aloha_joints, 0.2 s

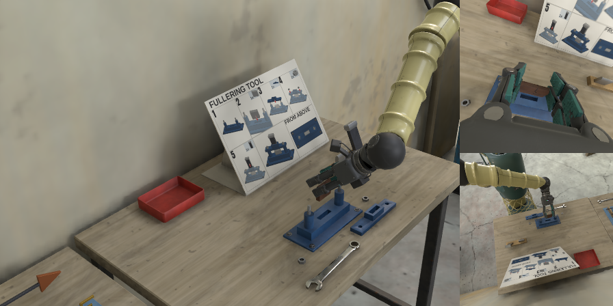R joints 133 10 63 118 -103 -78 -59, 672 103 138, 72 -18 -67, -25 -97 0, 49. Torso joints 455. Base. Camera 223 1330 988, 44 -74 -50, -87 -48 -5
[2.315, 0.166, 1.105, 2.053, -1.805, -1.362, -1.028, 0.44, 0.455, 0.000, 0.000, 0.000]

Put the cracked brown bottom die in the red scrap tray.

[2.315, 0.167, 1.113, 1.953, -1.781, -1.350, -1.129, 0.31, 0.454, 0.000, 0.000, 0.000]
